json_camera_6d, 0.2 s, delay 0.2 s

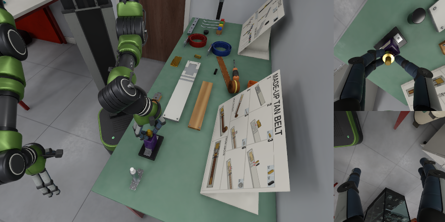R -401 215 599, 1 61 79, 33 74 -58, 126, tips 0 -75 146, 12 74 147, -12 74 147. L -62 79 616, -2 63 78, 91 -31 28, 22, tips 0 21 144, 12 -18 147, -12 -18 146. Base. Camera 1507, -1 -61 -79
{"right": {"position": [-0.401, 0.215, 0.599], "rotation": [0.944, -0.266, 0.196, 0.330, 0.745, -0.580], "gripper": 0.126, "thumb": [0.000, -0.075, 0.146], "index": [0.012, 0.074, 0.147], "middle": [-0.012, 0.074, 0.147]}, "left": {"position": [-0.062, 0.079, 0.616], "rotation": [-0.416, -0.713, 0.564, 0.909, -0.309, 0.279], "gripper": 0.022, "thumb": [0.000, 0.021, 0.144], "index": [0.012, -0.018, 0.147], "middle": [-0.012, -0.018, 0.146]}, "base": [0.000, 0.000, 0.000]}

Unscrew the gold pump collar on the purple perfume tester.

{"right": {"position": [-0.401, 0.215, 0.599], "rotation": [0.944, -0.267, 0.195, 0.330, 0.745, -0.580], "gripper": 0.126, "thumb": [0.000, -0.075, 0.146], "index": [0.012, 0.074, 0.147], "middle": [-0.012, 0.074, 0.147]}, "left": {"position": [-0.063, 0.080, 0.616], "rotation": [0.498, -0.684, 0.533, 0.867, 0.413, -0.280], "gripper": 0.021, "thumb": [0.000, 0.020, 0.144], "index": [0.012, -0.018, 0.146], "middle": [-0.012, -0.019, 0.146]}, "base": [0.000, 0.000, 0.000]}
